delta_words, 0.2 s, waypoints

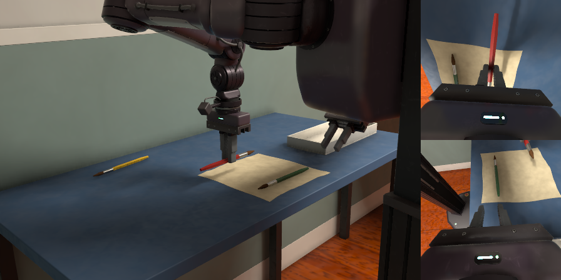R 318 373 1188, -57 64 -52, -68 -1 74, 30. L 35 373 1111, 0 100 0, -70 0 72, 12. Base. Camera 434, -1 28 96, 100 3 0

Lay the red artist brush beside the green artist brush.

R right 0 tipaway 0 L right 59 down 6 near 1 cw 1 close 5 B500500500
